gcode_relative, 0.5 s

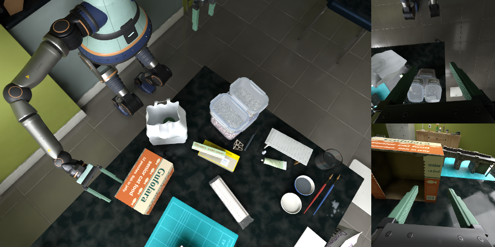R 571 -553 830, 92 18 -34, 19 -98 0, 72. L 469 99 1148, 0 0 -100, 0 100 0, 80. Camera 838 -451 1841, -22 28 -94, 76 64 1

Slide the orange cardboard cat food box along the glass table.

T1 G91 G1 X45.7 Y12.3 Z-11.6
T2 G91 G1 X0.0 Y-0.1 Z0.0
